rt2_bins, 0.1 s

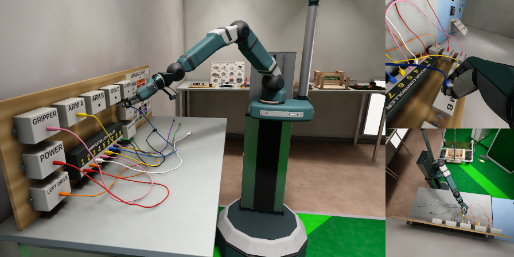R 568 -575 268, 4 -87 -49, 100 5 0, 4, tips 15 33 124, 16 59 125, 7 45 63. Base. Camera 1490 -96 491, -93 -22 -31, -22 97 -1

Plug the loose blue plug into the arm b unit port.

0 132 116 128 128 128 126 255 128 128 128 128 128 128 128 128 128 128 128 128
